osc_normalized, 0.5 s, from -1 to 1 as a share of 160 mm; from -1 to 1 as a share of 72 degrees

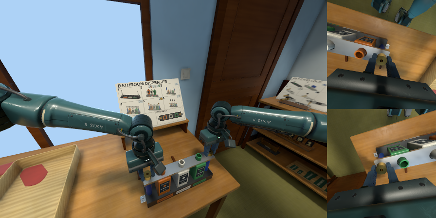R 443 -252 152, 1 0 -100, -24 97 0, 28. L 369 22 152, -1 -1 -100, -29 96 -1, 28. Base. Camera 120 -10 546, 88 -9 -46, -11 -99 0

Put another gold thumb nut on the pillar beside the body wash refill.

[-0.004, -0.001, 0.000, 0.005, -0.002, -0.802, 1.00, 0.000, 0.005, -0.001, 0.001, -0.011, -0.758, 0.97, 0.000, 0.000, 0.000]
